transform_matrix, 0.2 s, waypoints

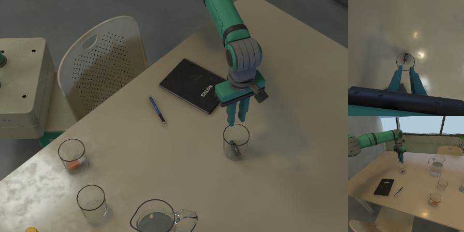R 544 -630 167, 0 0 -100, -91 -41 0, 24. Camera 398 -1505 1396, -2 59 -81, 100 -1 -3
matrix: 0.406 -0.914 -0.004 0.544 -0.914 -0.406 0.003 -0.630 -0.005 0.002 -1.000 0.167; gripper: 0.024

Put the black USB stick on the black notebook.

matrix: 0.325 -0.946 0.002 0.546 -0.946 -0.325 -0.003 -0.632 0.003 -0.001 -1.000 0.138
